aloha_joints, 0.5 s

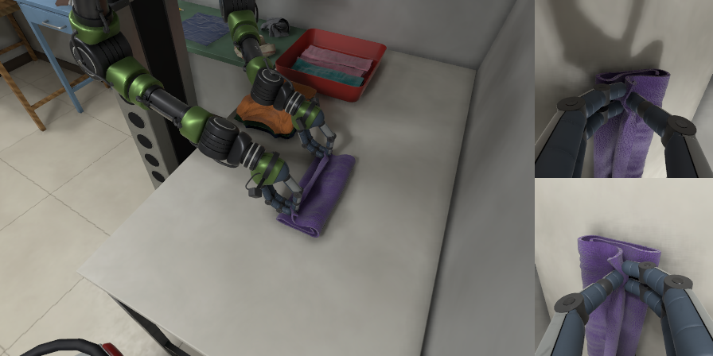R joints 8 -24 103 58 -14 113, 468 -244 41, 53 -2 -85, -84 -14 -53, 0, tips 0 -8 147, 12 6 146, -12 7 147. L joints -48 -7 89 -74 -46 -96, 477 -28 40, 54 -2 -84, 84 -3 54, 0, tips 0 11 147, 12 -6 147, -12 -7 147. Torso joints 709. Base. Camera 607 -671 659, -28 59 -76, 90 43 0
[-0.842, -0.124, 1.557, -1.287, -0.800, -1.673, 0.00, 0.000, 0.011, 0.147, 0.012, -0.006, 0.147, -0.012, -0.007, 0.147, 0.137, -0.421, 1.803, 1.016, -0.247, 1.973, 0.00, 0.000, -0.008, 0.147, 0.012, 0.006, 0.146, -0.012, 0.007, 0.147, 0.709, 0.000, 0.000, 0.000]

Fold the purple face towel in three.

[-0.816, -0.113, 1.595, -1.196, -0.796, -1.779, 0.00, 0.000, -0.004, 0.140, 0.012, 0.004, 0.142, -0.012, 0.003, 0.143, 0.130, -0.396, 1.838, 0.768, -0.291, 2.224, 0.00, 0.000, 0.005, 0.141, 0.012, -0.003, 0.143, -0.012, -0.002, 0.143, 0.709, 0.000, 0.000, 0.000]
